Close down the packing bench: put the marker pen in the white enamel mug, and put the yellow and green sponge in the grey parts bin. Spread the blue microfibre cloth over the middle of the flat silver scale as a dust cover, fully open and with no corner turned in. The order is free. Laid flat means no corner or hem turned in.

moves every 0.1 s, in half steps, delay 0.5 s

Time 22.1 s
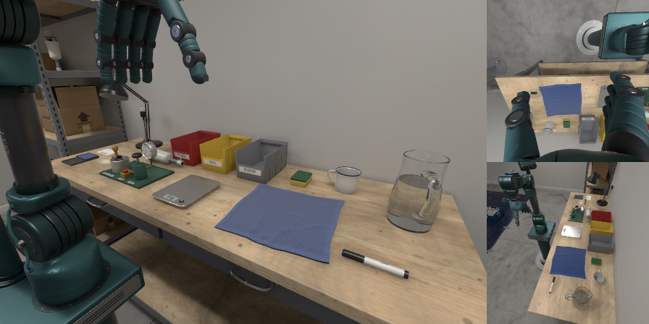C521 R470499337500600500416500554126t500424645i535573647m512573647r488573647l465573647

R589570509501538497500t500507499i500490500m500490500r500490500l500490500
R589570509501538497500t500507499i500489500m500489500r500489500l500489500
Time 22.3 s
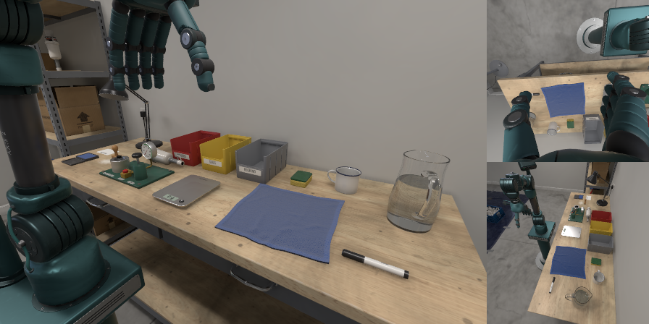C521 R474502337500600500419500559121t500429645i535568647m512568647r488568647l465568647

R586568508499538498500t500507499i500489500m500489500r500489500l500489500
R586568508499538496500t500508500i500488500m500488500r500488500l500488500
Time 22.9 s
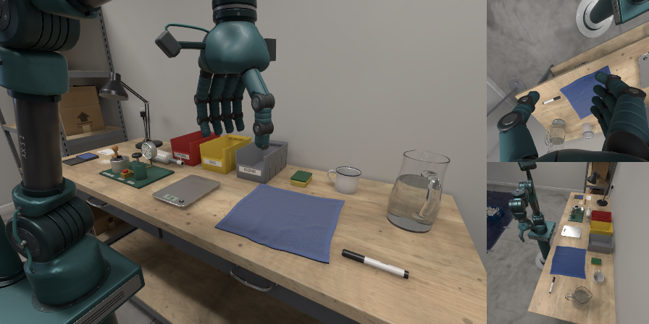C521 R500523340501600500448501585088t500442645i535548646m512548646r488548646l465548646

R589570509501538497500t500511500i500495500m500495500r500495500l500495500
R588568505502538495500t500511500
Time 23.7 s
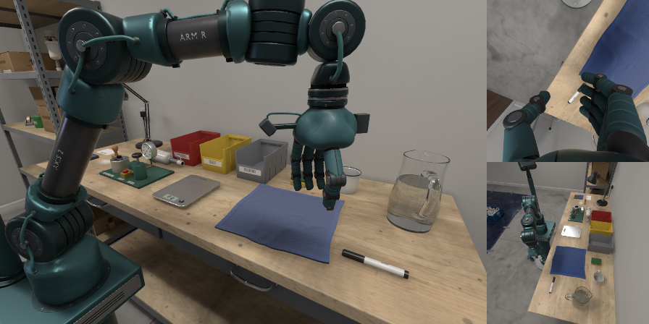C521 R536551343504600499501501600049t500461645i535529647m512529647r488529647l465529647

R584572507502534495500
R582576508500530496500
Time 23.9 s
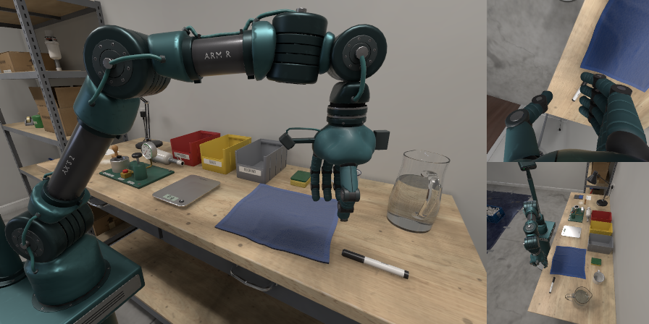C521 R545558344504600499514500599045t500464645i535528647m512528647r488528647l465528647

R576578508500522496500
R567580507500514496500
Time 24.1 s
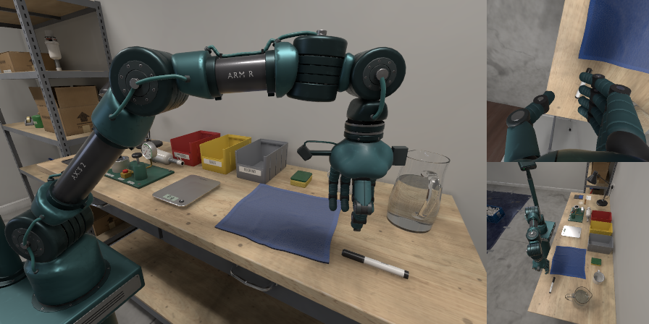C521 R554565345505600499529500596041t500468644i535527646m512527646r488527646l465527646

R553572504500508496500
R540560504500504496500
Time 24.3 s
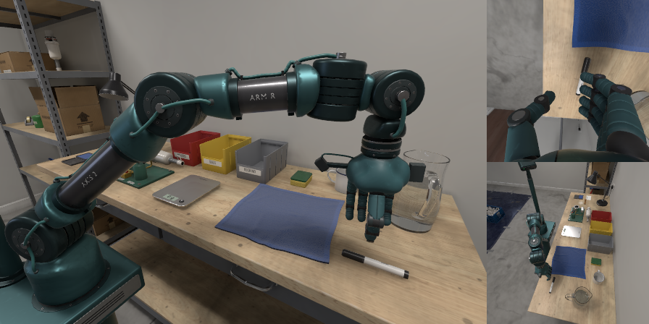C521 R563572345505600499541498591041t500469644i535527646m512527646r488527646l465527646

R524536502500502496500
R511518500
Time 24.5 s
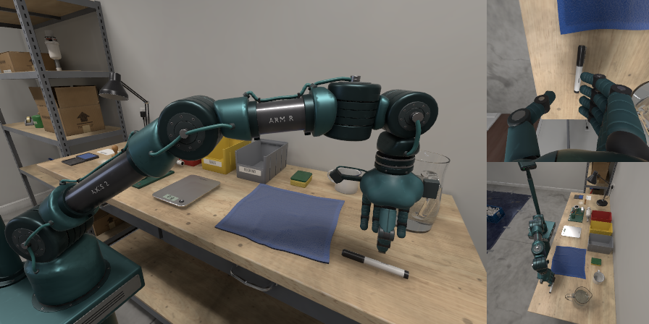C521 R572580346507600499550498586040t500469644i535527646m512527646r488527646l465527646

hold
hold
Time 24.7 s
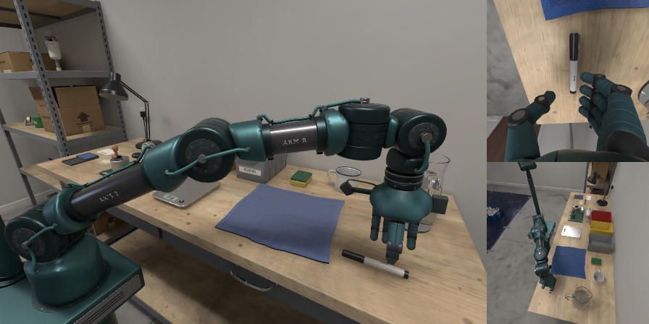C521 R578589347508600499554497584040t500469644i535527646m512527646r488527646l465527646

hold
R500502500t500504500i500497500m500497500r500497500l500497500
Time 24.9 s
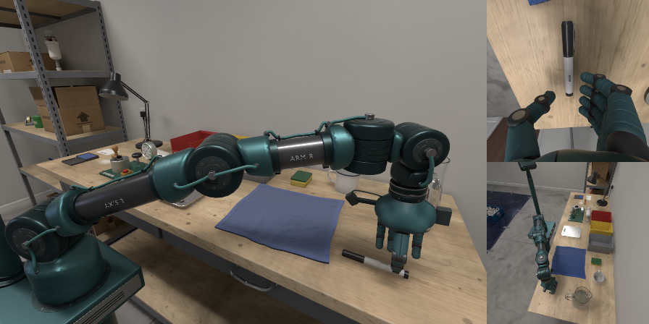C521 R582594347509600499555496584040t500469644i535527646m512527646r488527646l465527646

R498506501501498502500t500505500i500496500m500496500r500496500l500496500
R498510501500498504500i500496500m500496500r500496500l500496500
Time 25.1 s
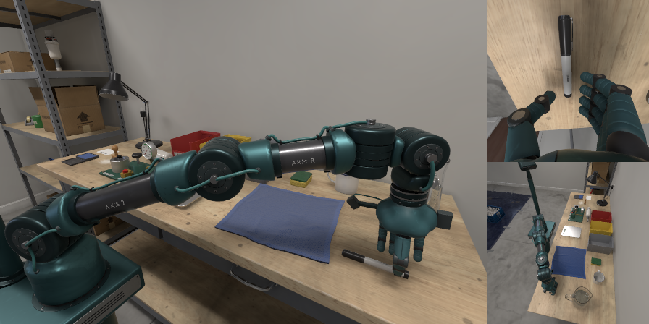C521 R582595347510600499555495583040t500469644i535527646m512527646r488527646l465527646

R498512501500498504500t500503499i500499500m500499500r500499500l500499500
R499514503500498504500t500510497i500496499m500496499r500496499l500496499
R500510500t500501500i500500501m500500501r500500501l500500501
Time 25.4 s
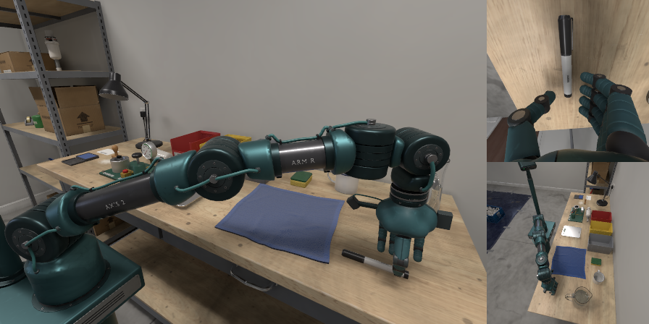C521 R582595347510600499555495584040t500469644i535527646m512527646r488527646l465527646

R501514502t500506499i500498500m500498500r500498500l500498500
R500510500501500502500t500498501i500501500m500501500r500501500l500501500
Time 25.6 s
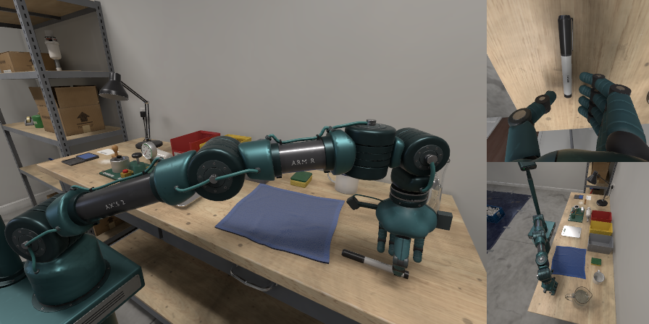C521 R582596347509600499554495584036t500471644i535525646m512525646r488525646l465525646

R498510501t500498501
R500514500
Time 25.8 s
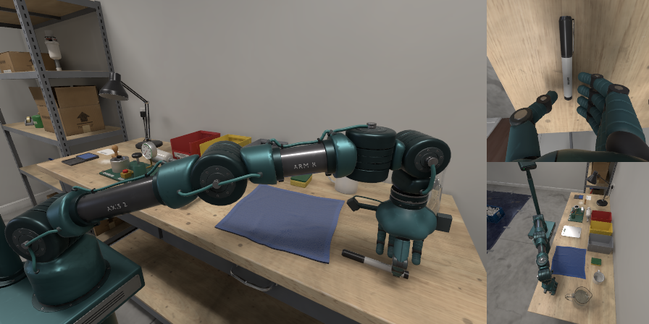C521 R582597347508600499554497584033t500473644i535524646m512524646r488524646l465524646

R500510500
R500512500
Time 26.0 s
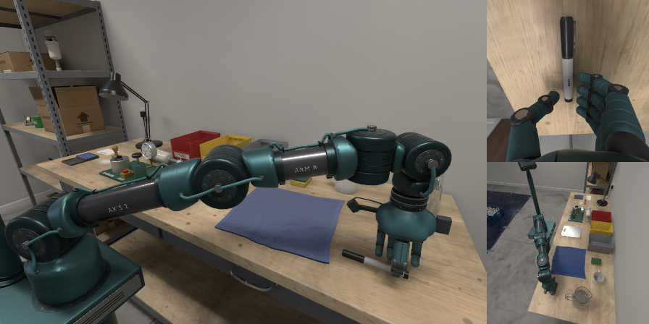C521 R582598347507600499554497584028t500476643i535523646m512523646r488523646l465523646

R500510500
R500500500
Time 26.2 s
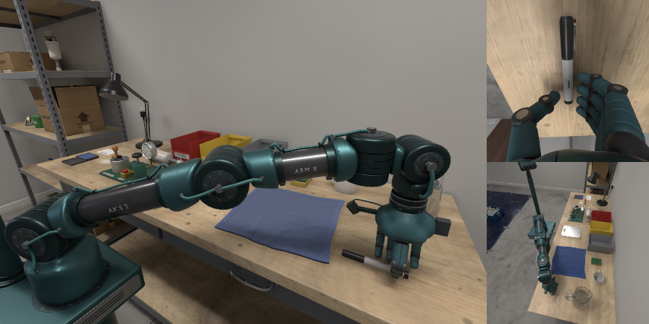C521 R582599348506600499553497584027t500477643i535522646m512522646r488522646l465522646

Ri500500501
hold
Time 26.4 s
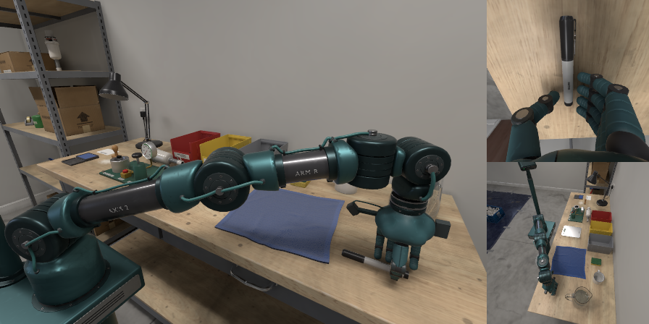C521 R582600348506600499553497584029t500476644i535523646m512523646r488523646l465523646

hold
hold
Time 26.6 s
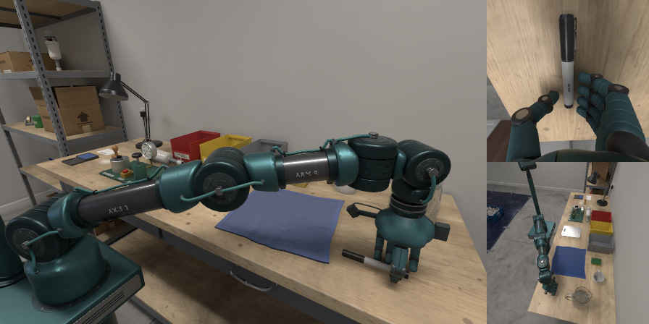C521 R582602348506600499554497584030t500475644i535523646m512523646r488523646l465523646

hold
Ri500499500
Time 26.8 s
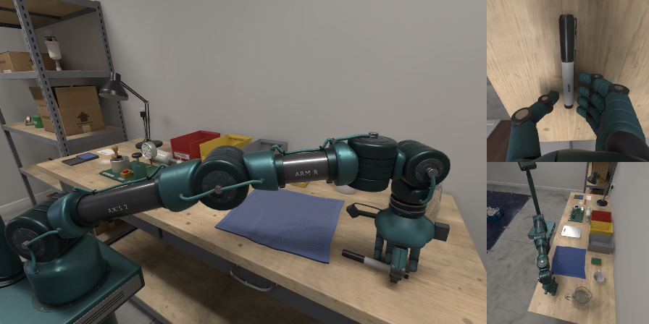C521 R582602348506600500554497584030t500475644i535523646m512523646r488523646l465523646

Rt500503500i500496500m500497500r500497500l500497500
Rt500504500i500495500m500496500r500496500l500496500
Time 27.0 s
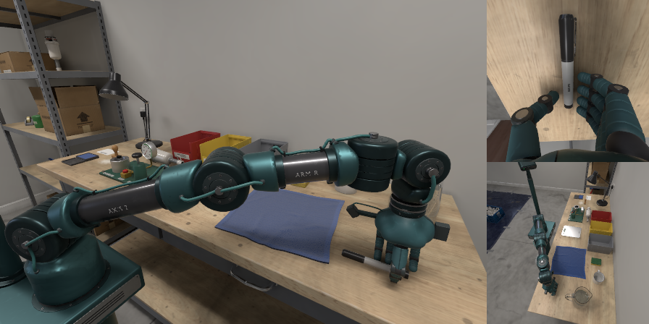C521 R582602348506600500554497584030t500475644i535523646m512523646r488523646l465523646

Rt500504500i500495500
Rt500504500i500495500m500496500r500496500l500496500
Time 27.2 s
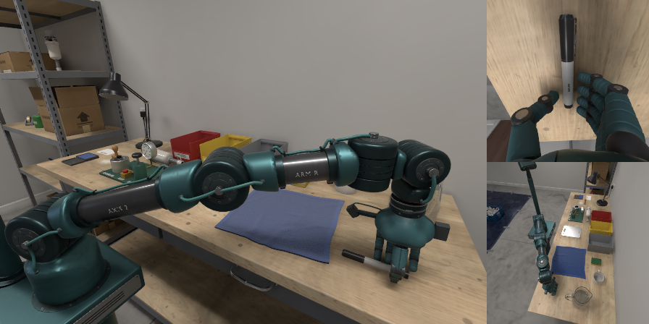C521 R582602348506600500553497584030t500475644i535523647m512523646r488523646l465523646

Rt500504500i500495500m500496500r500496500l500496500
Rt500504500i500495500m500496500r500496500l500496500
Rt500504500i500495500m500496500r500496500l500496500
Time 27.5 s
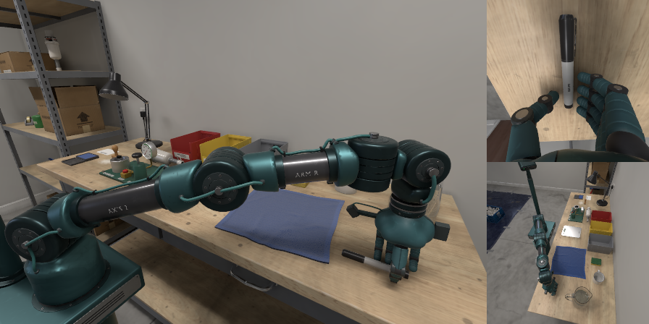C521 R582602348506600500554497584029t500475644i535523647m512523646r488523646l465523646

Rt500504501i500495500m500496501r500496501l500496501
Rt500504501i500495500m500496501r500496501l500496501
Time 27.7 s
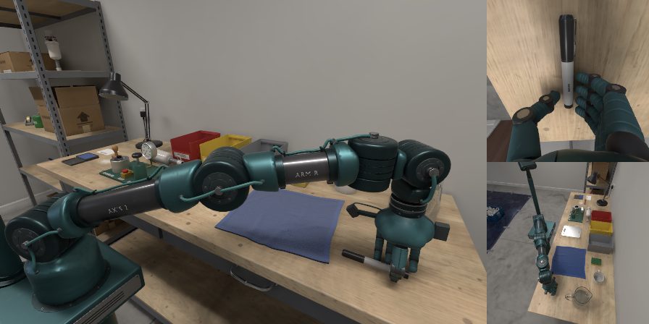C521 R582602348506600500554497584024t500478644i535520647m512520646r488520646l465520646

Rt500499500i500494500m500495500r500498500l500495500
Ri500499500m500500499r500500499l500494500
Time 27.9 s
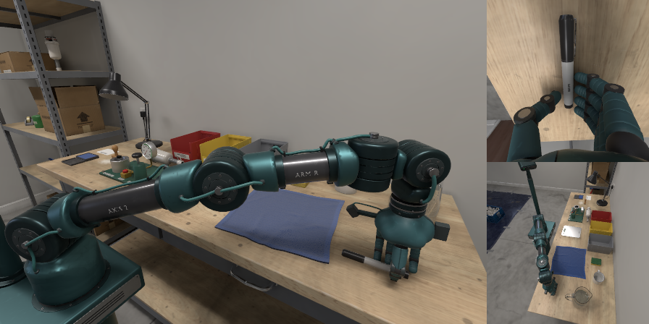C521 R582602348506600500554497584020t500480644i535518647m512518646r488518646l465518646

Rl500494499
Rl500494500
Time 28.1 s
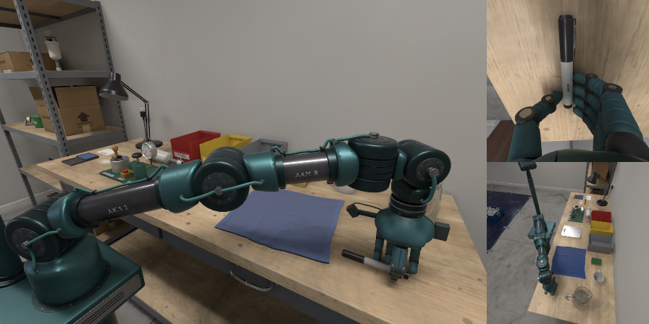C521 R582602348506600500554497584017t500481644i535516647m512516646r488516646l465516646

Rt500503499i500498499m500499500r500499500l500500499
Rt500507498i500496499m500497500r500497500l500500499
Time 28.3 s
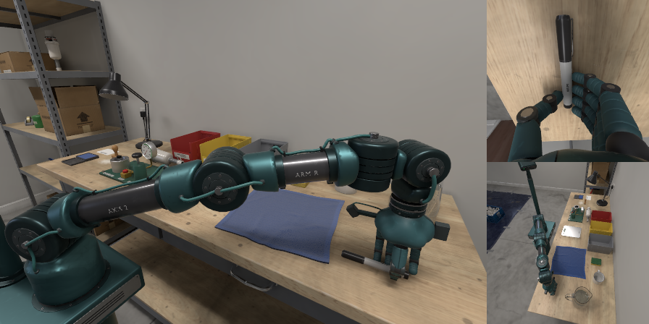C521 R582601348506600500554497584014t500483645i535514647m512514647r488514647l465514647

Rt500511496i500495498m500495499r500496499l500499498
Rt500512495i500494498m500495498r500495498l500497498
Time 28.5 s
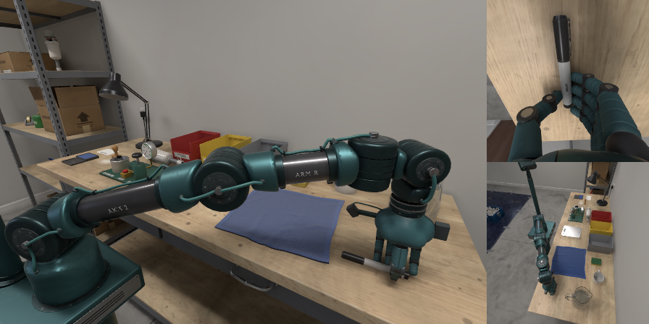C521 R582601348506600500554497584014t500481645i535512647m512513647r488514647l465511647

Rt500511496r500494498l500498499
R498484501499498496500m500495498
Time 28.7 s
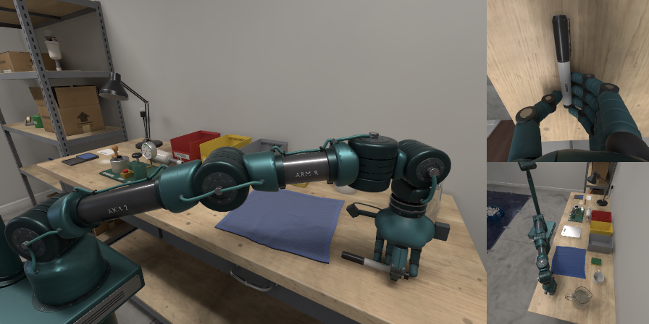C521 R582601348506600500554497584015t500481645i535512647m512514646r488515646l465507647

R493458505498496494500i500496499
R483436513498492490500
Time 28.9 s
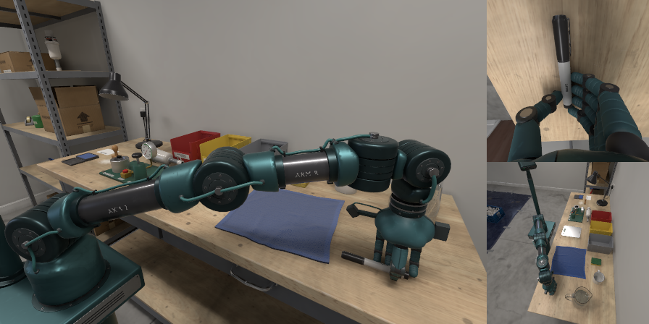C521 R582602348506600500554497584015t500481644i535512647m512514646r488514646l465507646

R471432520498486488500
R462428529496480482500
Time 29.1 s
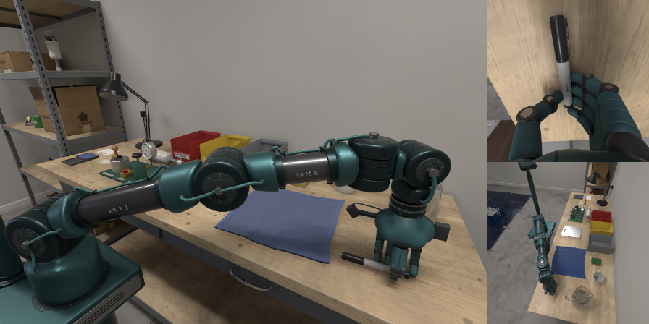C521 R582602348506600500554497584012t500483644i535511646m512513646r488514647l465506645

R463426550493474477500
R470428567494470472500
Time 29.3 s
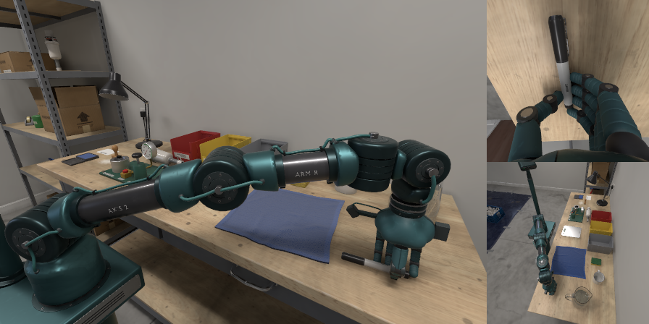C521 R582602348506600500554497584012t500484644i535511646m512513646r488514647l465505644

R478434583494468466500
R485440591493466464500
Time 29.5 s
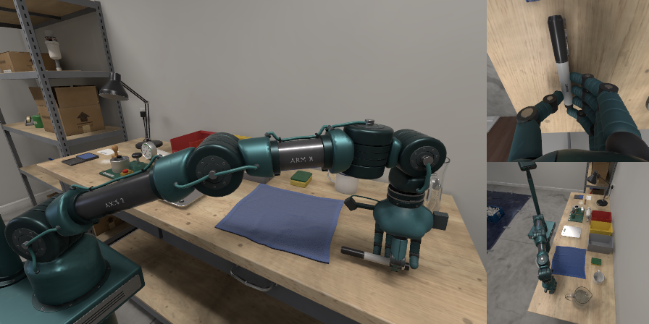C521 R581595348509600499551496586012t500484644i535511646m512513646r488515647l465505644

R489444596492468462500r500492497
R490446593493468464500
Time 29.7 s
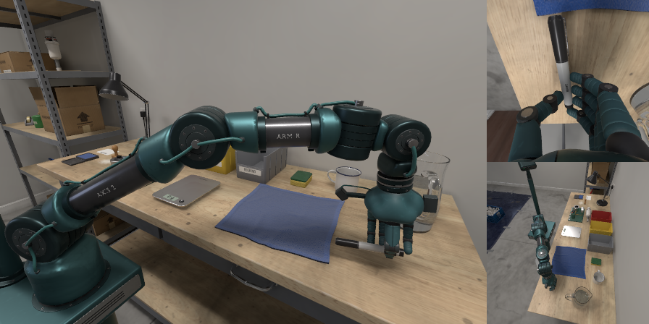C521 R577588351515599498545495589012t500484644i535511646m512513646r488515647l465505644

R496448596495470463500
R504452595495472465500
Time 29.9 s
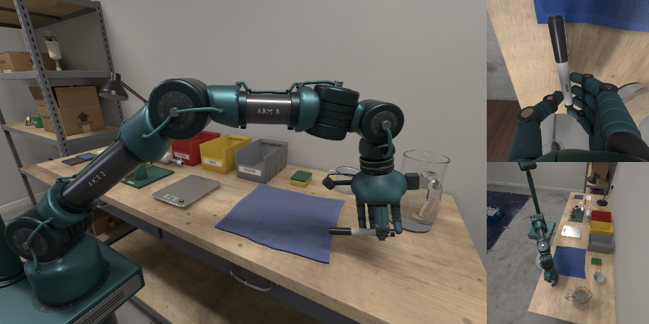C521 R574580358525597498535493593012t500484644i535511646m512513646r488515647l465505644

R511458598495474465500
R518464598496476467500
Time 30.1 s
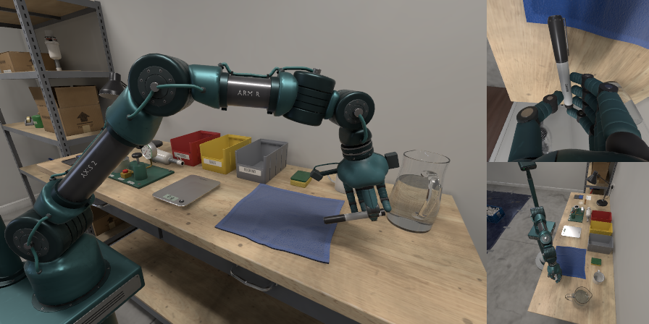C521 R573574367537593499522492597012t500484644i535511646m512513646r488515647l465505644

R527474599499480468500
R535480598500482472500
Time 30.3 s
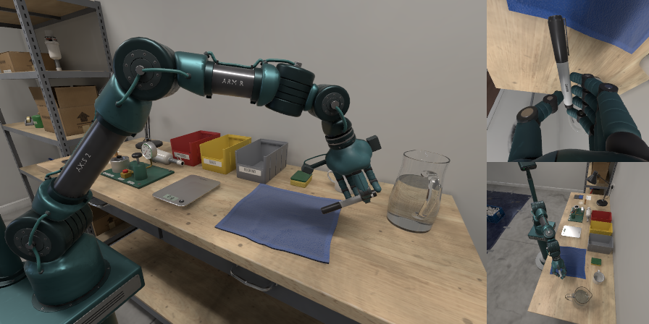C521 R572568377549587502510492599012t500484644i535511646m512513646r488514647l465505644

R543488597502486476500
R549490597502486478500
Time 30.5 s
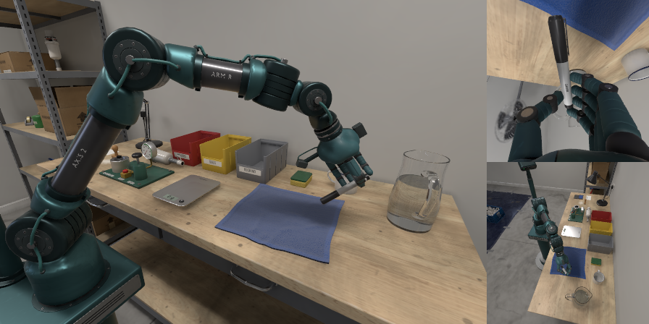C521 R572563387559580506499494600012t500484644i535511646m512513646r488514647l465505644

R553496595505488479500t500509497
R555498590505488479500
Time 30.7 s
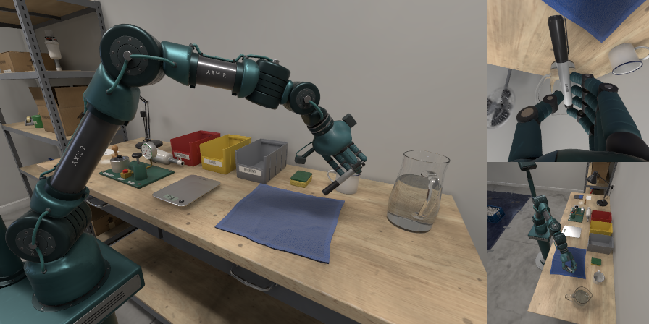C521 R574559397568573510490496599012t500484644i535511646m512513646r488514647l465505644

R556498592505490479500
R555498590503490480500
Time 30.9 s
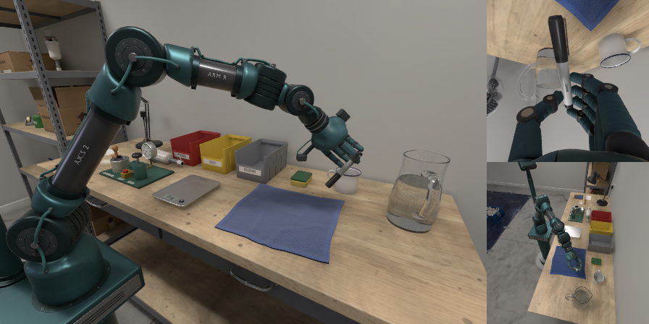C521 R578557407574566514483497599012t500484644i535511646m512513646r488514647l465505644

R554498591504490481500
R547500580504490483500
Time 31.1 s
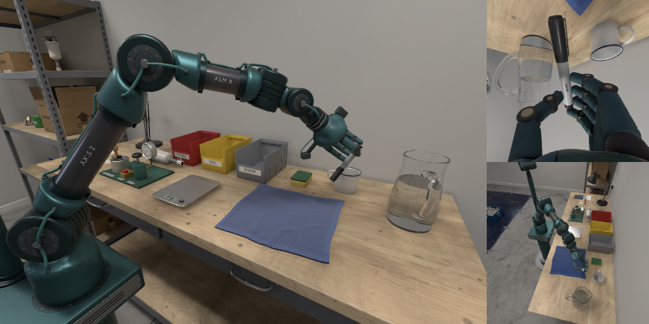C521 R581555415577561517480498598012t500484644i535511646m512513646r488514647l465505644

R539500564505492485500
R528498547502496489500
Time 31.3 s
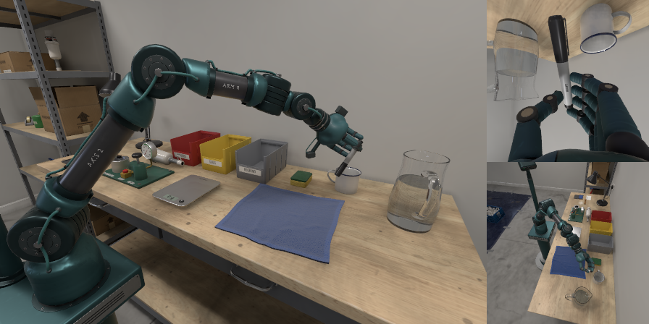C521 R587555425581555521476498597012t500484644i535511646m512513646r488514647l465505644

R516498524502498493500
hold
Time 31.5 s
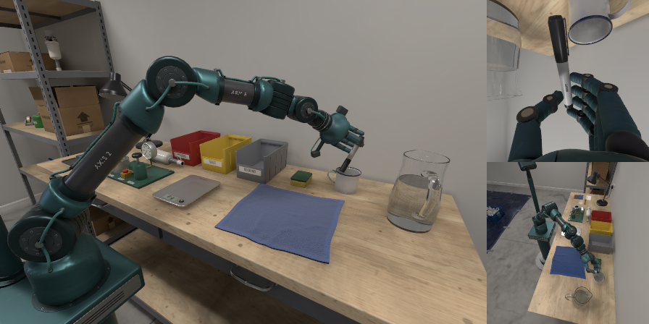C521 R594555437584548526471499596012t500484644i535511646m512513646r488514647l465505644

hold
hold
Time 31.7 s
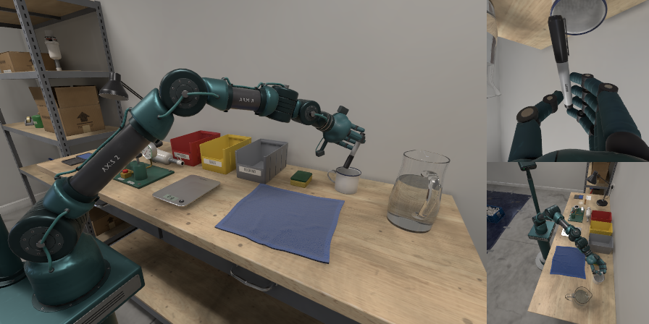C521 R600555445586543529468500595012t500484644i535511646m512513646r488514647l465505644

R500520500
R500542500
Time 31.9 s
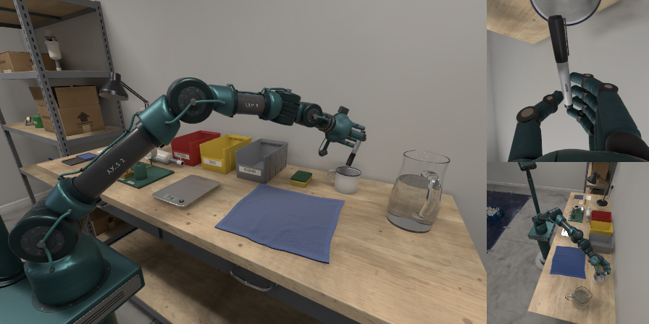C521 R603554450587539531466500594012t500484644i535511646m512513646r488514647l465505644

R500558500
R499556498
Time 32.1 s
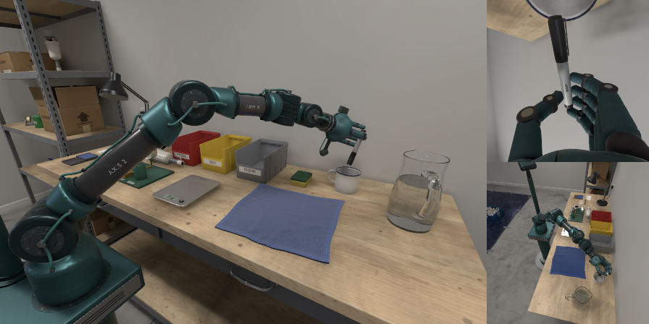C521 R603554451587538532466500594012t500484644i535511646m512513646r488514647l465505644

R499556498
R499556498
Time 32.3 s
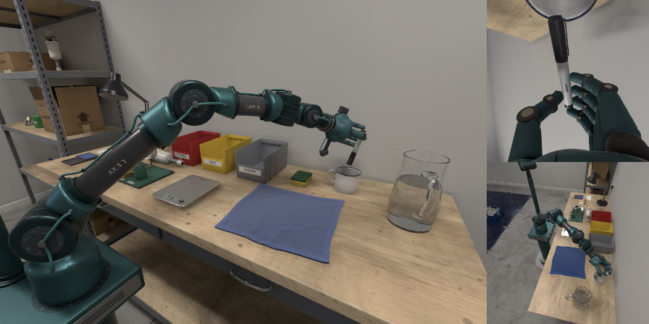C521 R603554451587537532466500594012t500484644i535511646m512513646r488514647l465505644

R500550500
R500540500
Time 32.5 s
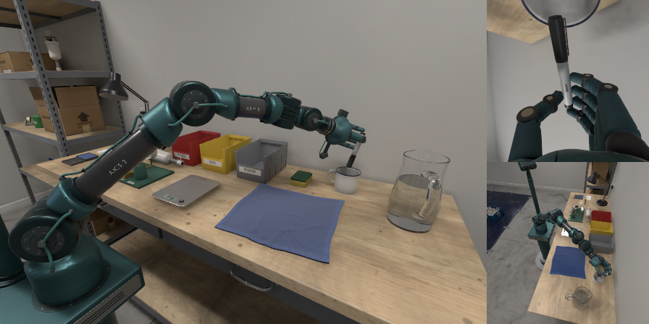C521 R603558451587538532466500594012t500484644i535511646m512513646r488514647l465505644

R500520500
R500510500
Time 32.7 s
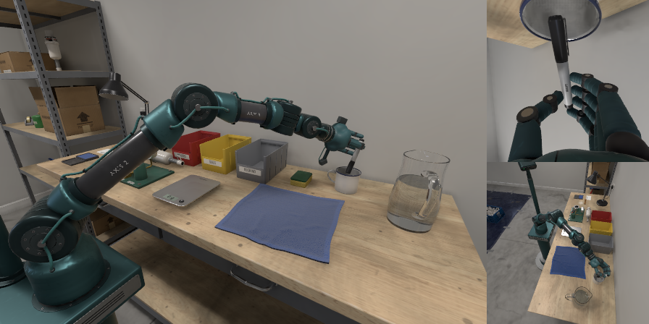C521 R603563451587537532466500594012t500484644i535511646m512513646r488514647l465505644

hold
hold
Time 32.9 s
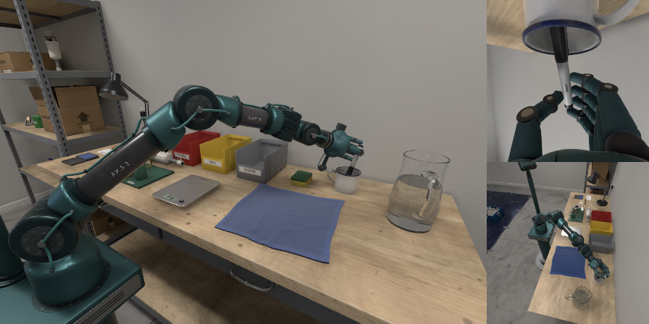C521 R603568451587537532466500594012t500484644i535511646m512513646r488514647l465505644

R497498499t500506498i500498500r500494498
R497496499t500502499i500499500m500499499r500498499
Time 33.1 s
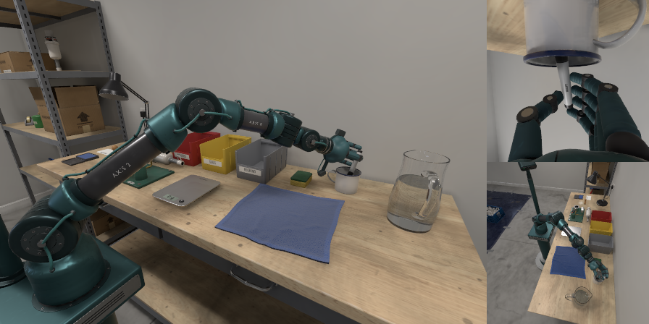C521 R603574451587537532466500594012t500484644i535511646m512513646r488514647l465505644

R496496500t500499500i500500499m500501500r500501500
R493494498i500501500l500501500
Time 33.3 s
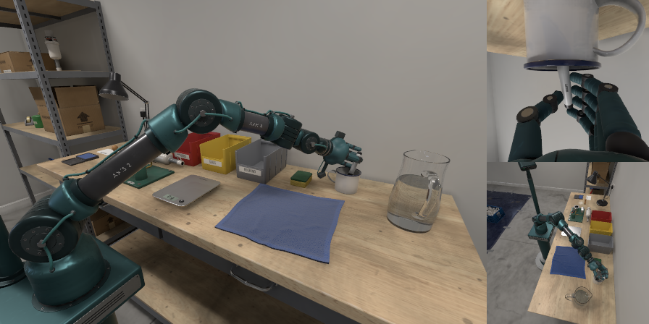C521 R603575451587537532466500594012t500484644i535511646m512513646r488514647l465505644

R480478493t500499500i500501500m500501500r500501500l500502500
R465462486t500499500i500501500m500501500r500501500
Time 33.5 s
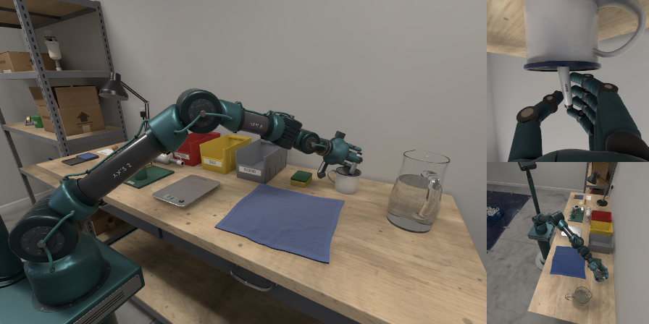C521 R603575451587537532466500594012t500484644i535511646m512513646r488514647l465505644

R452450482t500497500i500503500m500503500r500503500l500504500
R451452482t500493500i500509500m500507500r500506500l500510501
